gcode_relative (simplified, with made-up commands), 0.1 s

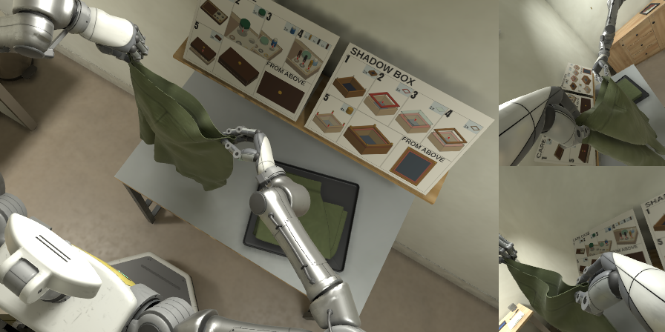R 533 -114 1331, -14 91 -40, 98 17 4, 0, tips 18 48 131, 26 61 135, 6 60 135, -11 55 132. L 541 150 1469, 22 1 -98, -39 92 -8, 0, tips 18 -46 132, 18 -60 135, 7 -59 134, -11 -54 131. Base. Camera 158 -307 2322, 33 10 -94, 50 -86 8

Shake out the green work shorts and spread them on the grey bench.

T1 G91 G1 X0.9 Y-1.0 Z7.2 A-2.1 B-0.1 C0.2 S0.0
T2 G91 G1 X0.5 Y3.2 Z-2.8 A0.0 B0.3 C3.2 S0.0
